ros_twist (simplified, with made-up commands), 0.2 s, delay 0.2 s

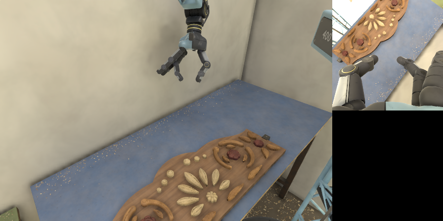R 483 -342 306, 1 52 -85, 100 -4 -1, 51, tips 0 -38 176, 30 123 158, 0 36 178, -30 125 157. Base. Camera 404 424 661, 19 -80 -56, -98 -21 -4

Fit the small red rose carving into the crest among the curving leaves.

finished: true
